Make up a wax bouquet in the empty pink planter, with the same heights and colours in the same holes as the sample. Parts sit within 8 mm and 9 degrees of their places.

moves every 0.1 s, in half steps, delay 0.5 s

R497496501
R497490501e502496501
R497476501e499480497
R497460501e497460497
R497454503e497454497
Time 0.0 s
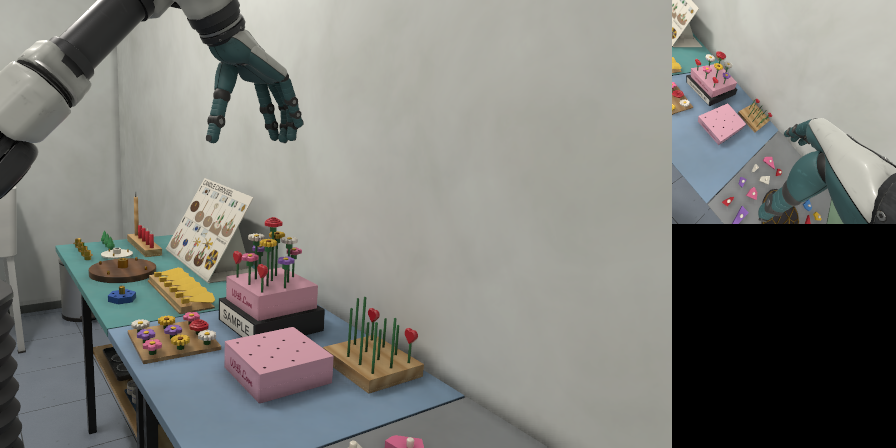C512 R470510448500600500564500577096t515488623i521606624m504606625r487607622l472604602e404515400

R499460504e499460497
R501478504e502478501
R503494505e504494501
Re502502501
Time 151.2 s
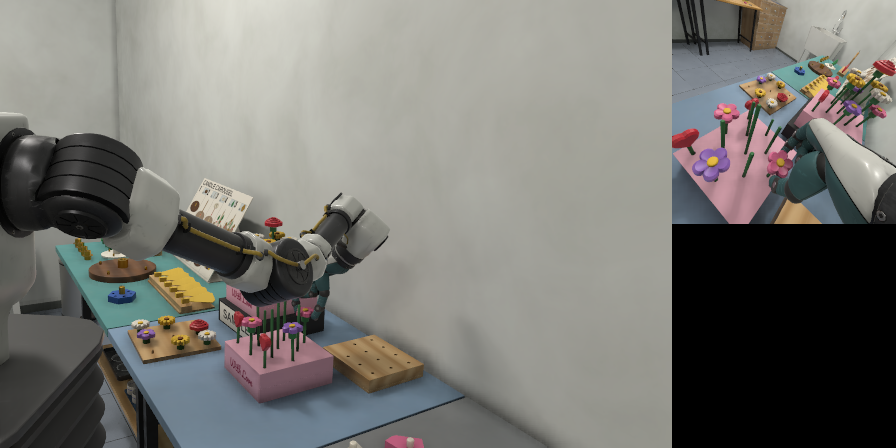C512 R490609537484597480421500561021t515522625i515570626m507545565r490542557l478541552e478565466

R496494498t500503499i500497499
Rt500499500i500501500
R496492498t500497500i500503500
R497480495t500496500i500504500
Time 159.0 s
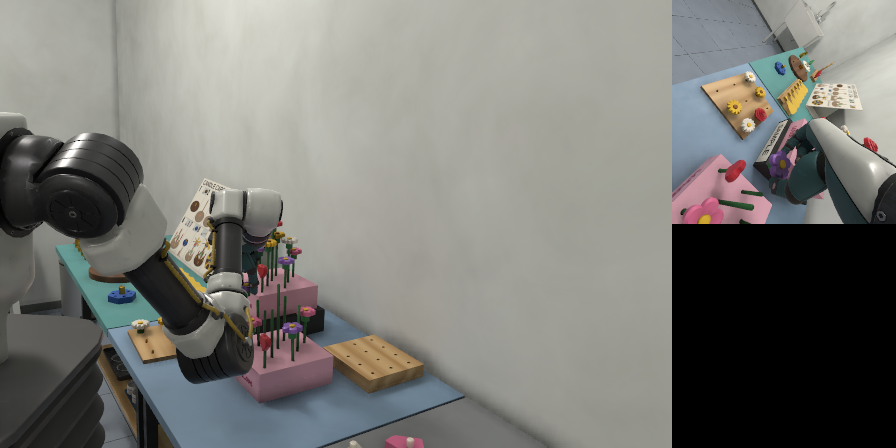C512 R460598542520597516437500578022t515520624i515570625m507545565r490542558l478541552e461592450

hold
hold
hold
R497498499
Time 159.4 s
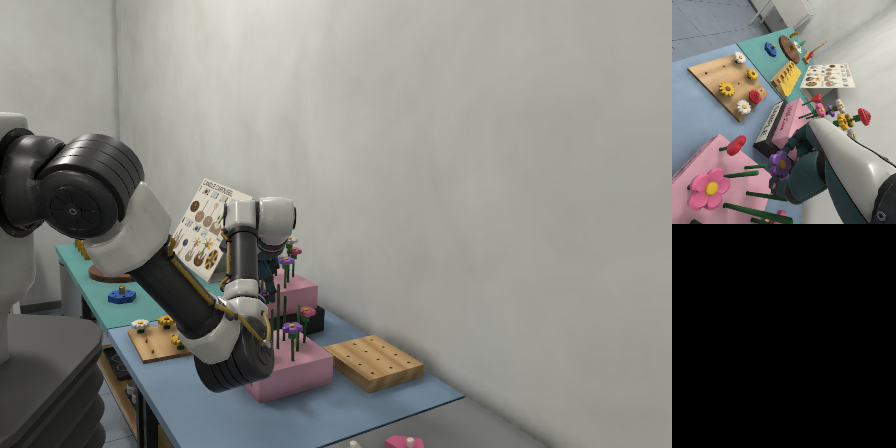C512 R467602540521597515444499583022t515520624i515570625m507545565r490542558l478541552e466591445

R496502498
R496506498
R496508498
R497508499
R499508498
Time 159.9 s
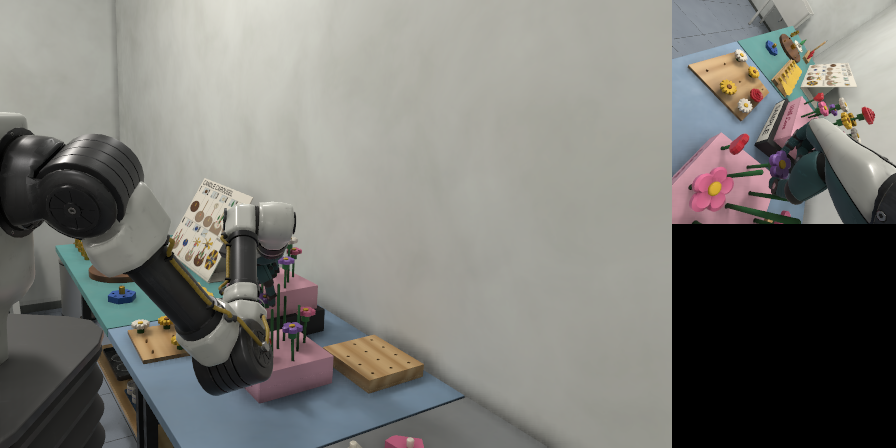C512 R467604540521597515444500583022t515520624i515570625m507545565r490542558l478541552e466592444

R499508498
R499508498
R499506498
R498504497
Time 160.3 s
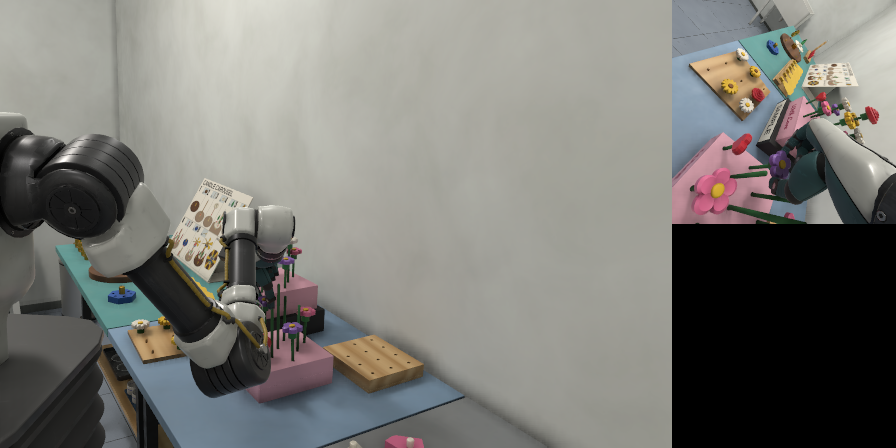C512 R466606540521597515444500583022t515520624i515570625m507545565r490542558l478541552e465593443

R496500498
hold
hold
Rt500507499i501494499m500500499r500501499
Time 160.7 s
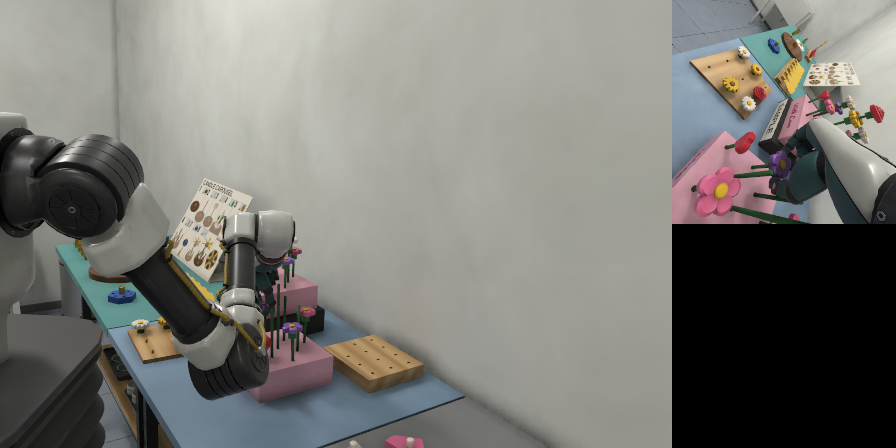C512 R467608540521597515444500583022t515520624i515570625m507545565r490542558l478541552e465593443

R499494498t500503500i500497500
Rt500499500i500501500m500500501r500499500
R499492498t500497500i500502500m500500501r500499501
R497482499t500496500i500504500
R496470500t500493500i500508500m500499503r500500502l500500502
R486464504t500496500m500499505r500498503l500500503
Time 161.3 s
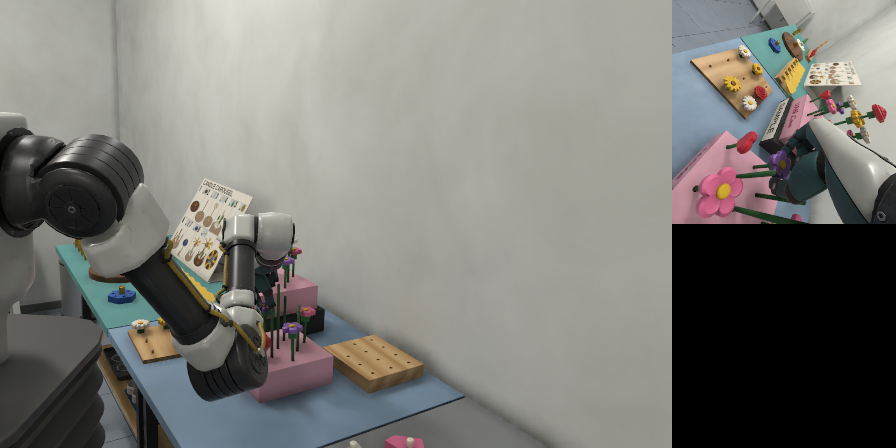C512 R466609540521597515444500583022t514520624i515570625m507545565r490542558l478541552e465594443

R474464511500498500500t501498500m500500506r500497504l500498505
R448474525500492500500m500500505r500498503
R424486537500488500500m500500504r500500502l500500502
R410498544499484498500r500500502l501500502
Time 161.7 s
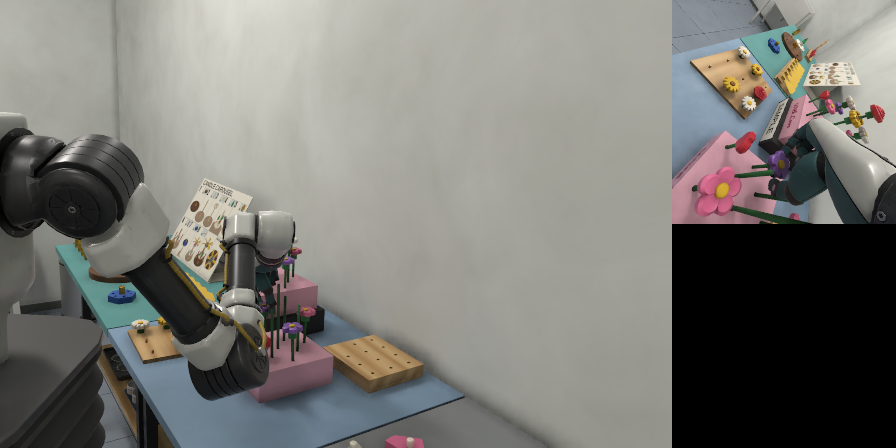C512 R466608540521597515444500583027t514517625i514573625m507545565r490542558l478541552e465593443

R406504546499482498500r500500502
R405510547500480500500r500500502
R406512546500480500500r500501501
R406512546502482499500r500501501
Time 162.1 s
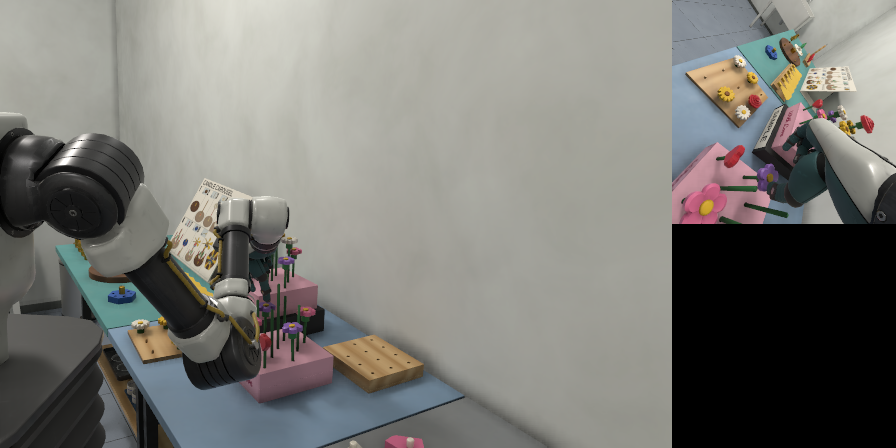C512 R461601543521597516442499581034t515513625i514580625m507544572r490539562l478540557e459593450

R406512546503482501500
R407516548501480502500
R409524547500480500500
R416538543502480499500
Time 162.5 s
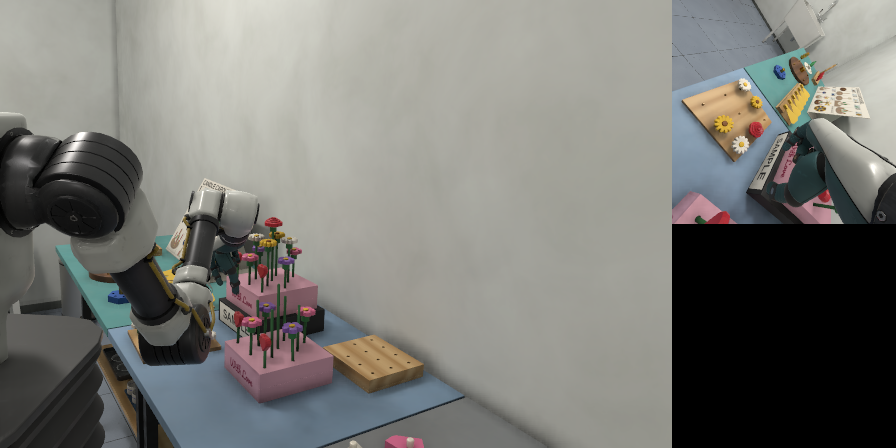C512 R441603554519597517432500573033t515513625i514580625m507544574r490539565l479540559e438591461

R424552537503482501500
R441562527501486502500
R461566517500490500500
R482554509
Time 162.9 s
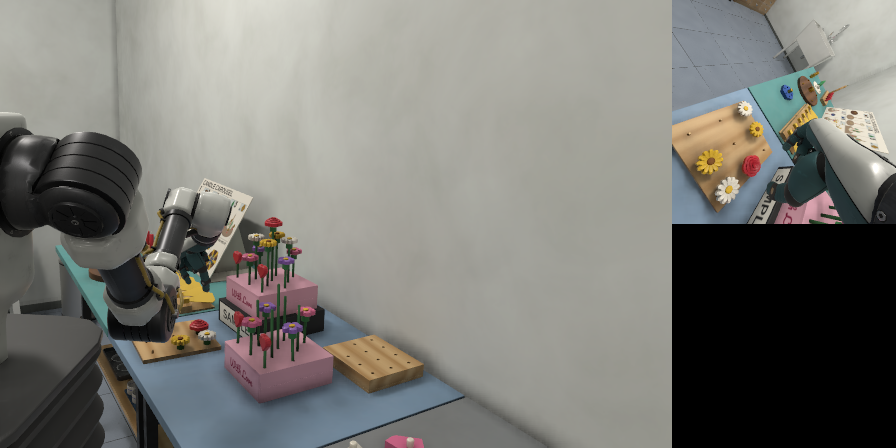C512 R421607565516597520422500562033t515513625i514580625m507544574r490540566l479540559e424585469

R494536501503498501500
R499514498
R498502497
hold
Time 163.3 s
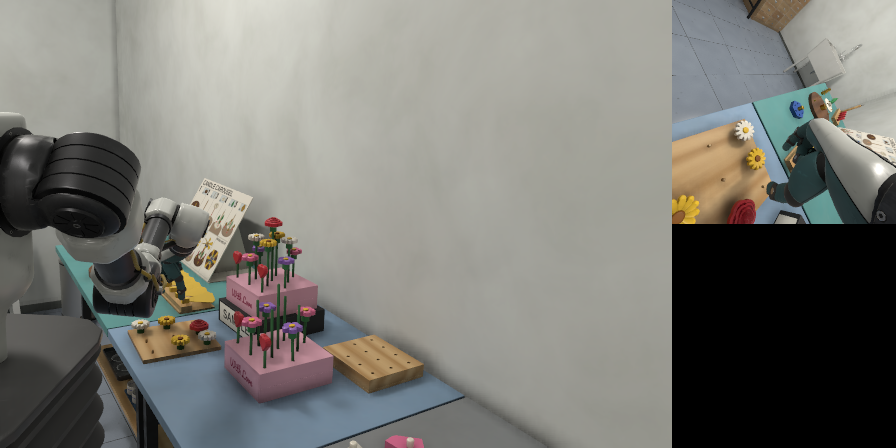C512 R404620574513597522414501550033t515513625i514580625m507544574r490540566l479540559e416576475

hold
R499506498
R500516496
R500522496
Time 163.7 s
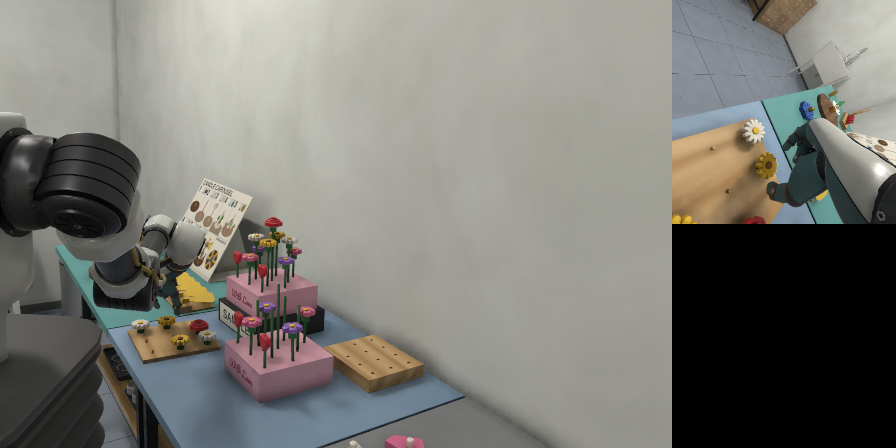C512 R402627575513597523413500549033t515513625i514580625m507544574r490540566l479540559e416576476

R498524497t500505500i501495500
R498520497
R499514498t500505500i500495500
R499508498t500504500i500495500
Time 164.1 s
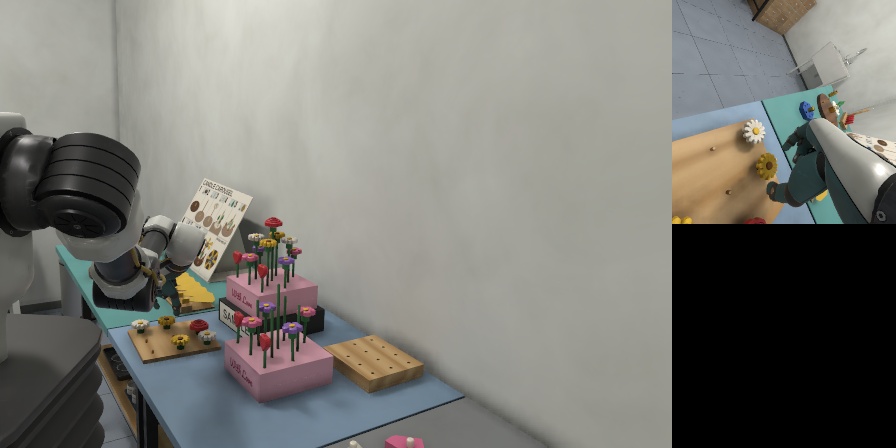C512 R402628575513597523413500549033t515513625i514580625m507544574r490540566l479540559e416576476

Rt500504500i500495500
Rt500504500i500495500
Rt500501500i500499500
Rt500505499i500495499m500500499
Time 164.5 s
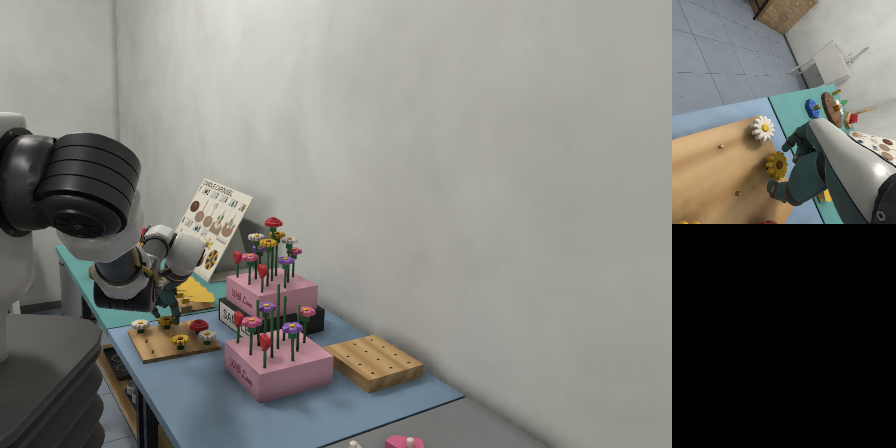C512 R402633574513597523413500549028t515517625i515576625m507544574r490540566l479540559e416576476

Rt500508498i501493498m500500497r500500497l500500497
hold
Rt501508499i501492499m500500497r500500497
R499494498m500500497r500500497l500500498
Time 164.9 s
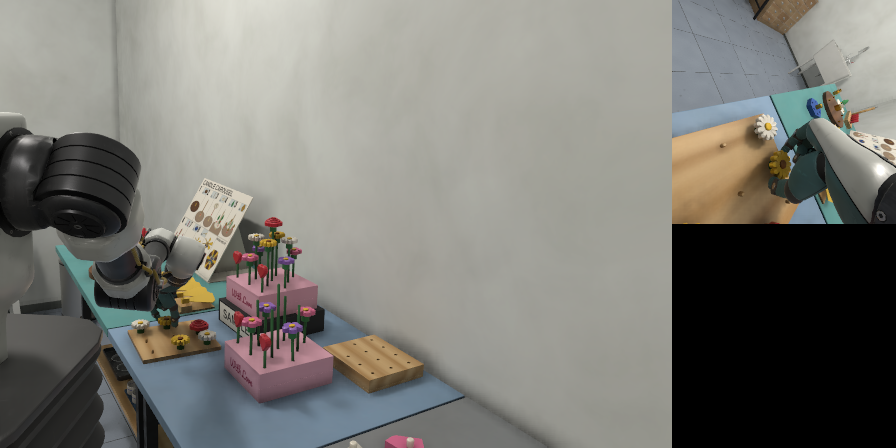C512 R402635574513597523413500549023t515520625i515572626m507544574r490540566l479540559e416576476

R499482498m500500497l500501498
R502466496m500500497r500500497l500501498
R514454489
R532446480m500500497r499501498l500501498
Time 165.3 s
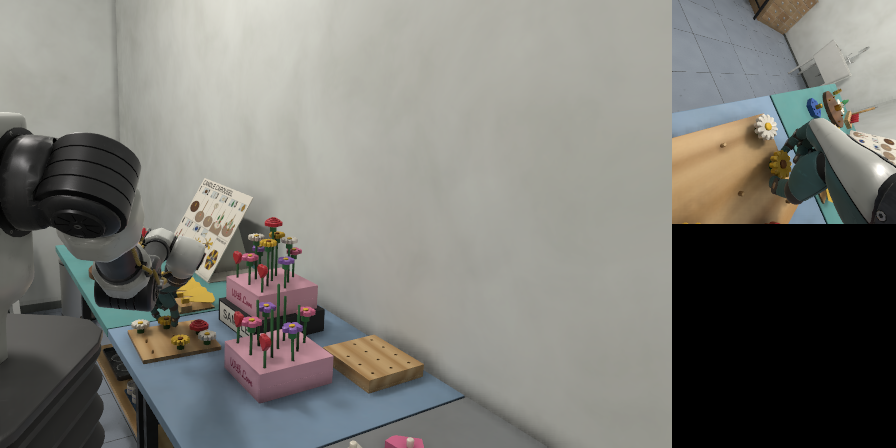C512 R402635574513597523413500549021t515521624i515571625m507544571r491540563l479540557e416576476

R557442470
R573440462500498500500
R581444457m500501499r500501499
R581450457497498499500
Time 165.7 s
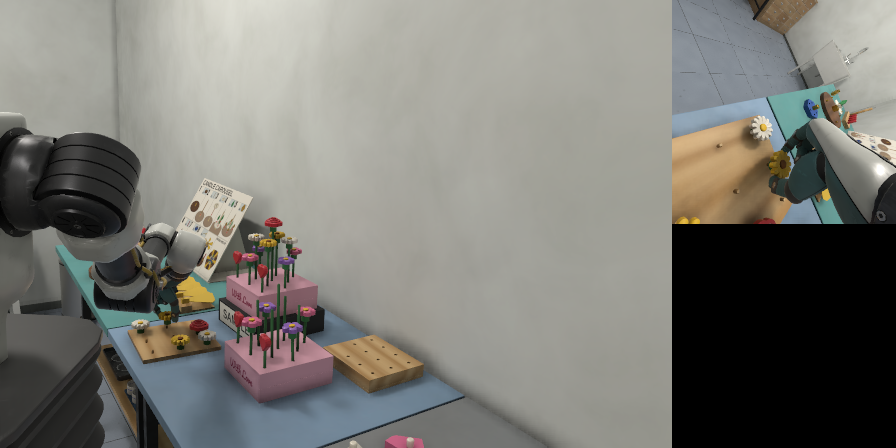C512 R404629574513596523413500549021t515521625i515571626m507544567r491540560l478541554e417578474

R582454458497496499500
R586452456
R585452455
R585454455500498500500
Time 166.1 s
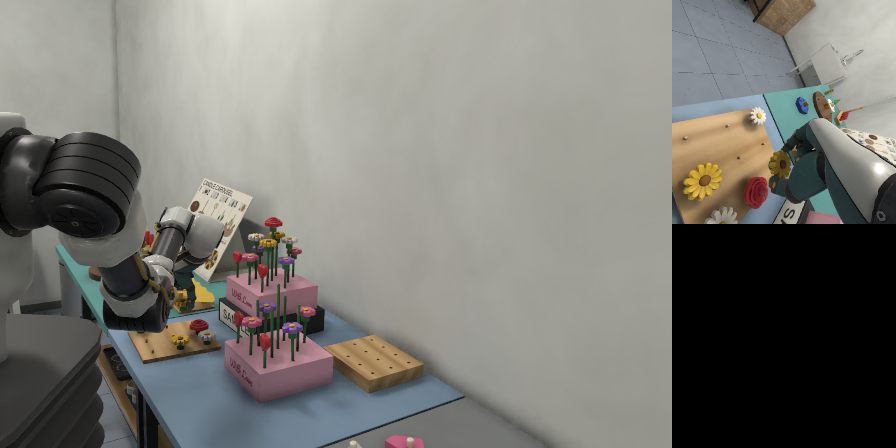C512 R416618568513596524412500548021t515521625i515571626m507544565r490541558l478541553e422583471

R584454457
R584454457498498501500
R584454457
R584454457500498500500
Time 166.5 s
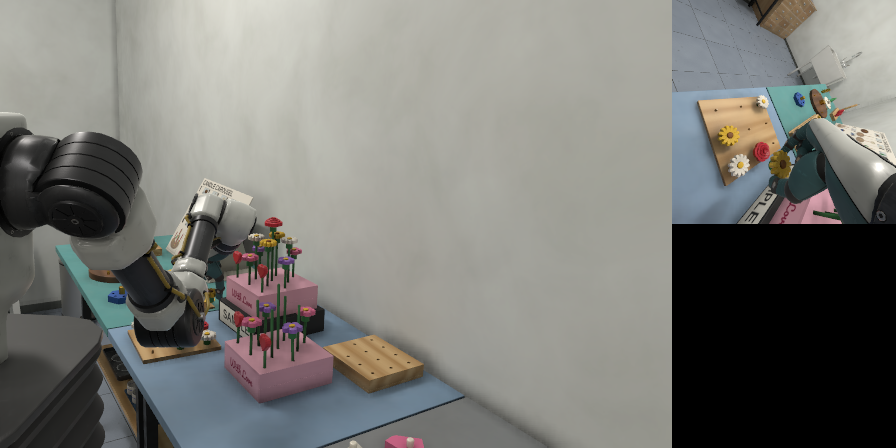C512 R437607557512597523412500547022t515521625i515571626m507545564r490541558l478541553e441588465

R583458456500496500500
R581464457
R571476463
R553492472
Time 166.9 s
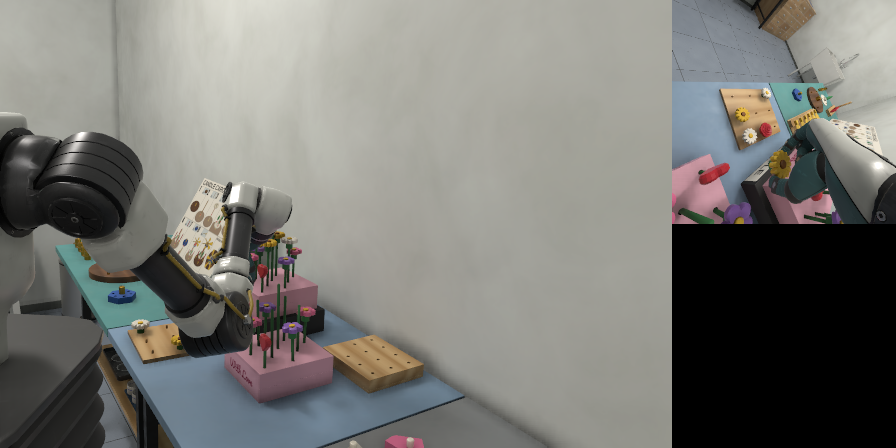C512 R453599549512597523411500545022t515521625i515571626m507545564r490541558l478541553e456587460

R529506482
R511516491
R502510496
R499502498
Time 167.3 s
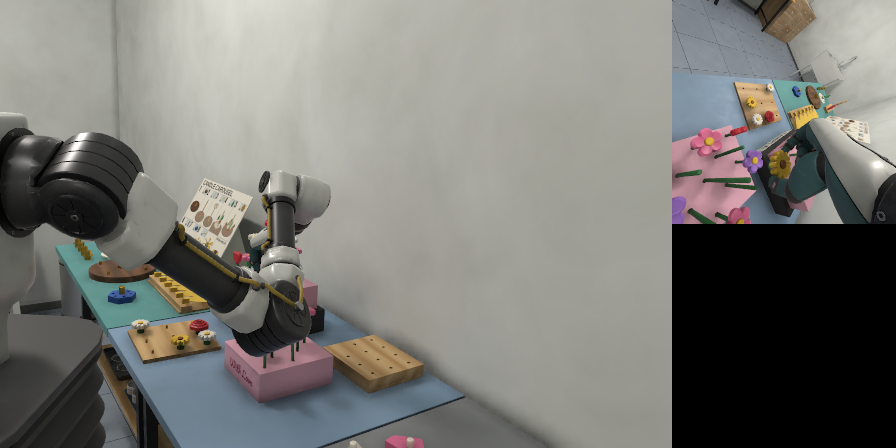C512 R472592540512597523410500544022t515521625i515571626m507545564r490541558l478541553e479579451

hold
hold
hold
R497500499
